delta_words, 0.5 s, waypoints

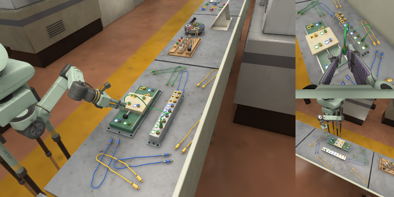R -202 669 791, 63 69 36, 54 -6 -84, 14. Base. Camera 893, -6 63 77, 100 9 0

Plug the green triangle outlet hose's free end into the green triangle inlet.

R left 2 down 89 away 13 tipaway 12 tipright 9 close 14 B500500500
